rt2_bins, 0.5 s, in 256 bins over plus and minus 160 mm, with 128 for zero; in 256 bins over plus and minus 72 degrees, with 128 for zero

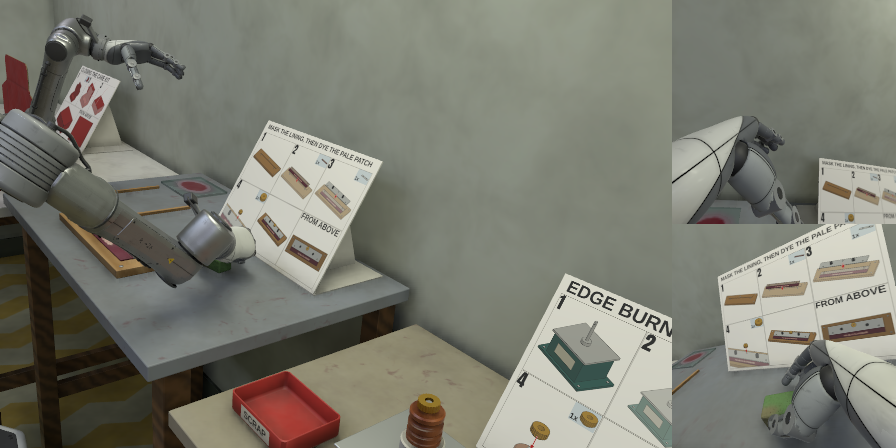R 644 -306 40, -7 79 -61, 100 8 -1, 29, tips 13 20 134, 16 82 136, 7 47 81, -11 43 72. L 639 111 347, 41 -73 -56, -91 -31 -26, 104, tips 9 10 133, 25 -112 135, 7 -113 135, -11 -113 131. Camera 199 -1450 558, 51 79 -34, 86 -51 9

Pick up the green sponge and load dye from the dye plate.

0 127 131 114 128 128 128 221 130 137 128 128 118 128 128 128 128 128 128 128 128 128 128 128 128 128 0 128 128 128 128 128 128 128 128 128 128 128 128
